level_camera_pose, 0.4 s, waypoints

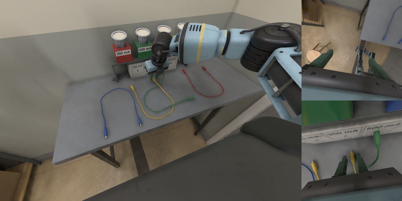R 18 384 482, -12 95 28, 90 -1 43, 28. L -384 129 19, 0 100 0, 94 0 35, 110. Base. Head -20 51. Camera 1264, 0 78 63, 100 0 0
R505596371488595528590499543028 L404532255500600500594500535110 B500500500 E500500

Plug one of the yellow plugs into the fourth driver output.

R505600370488595527590499544028
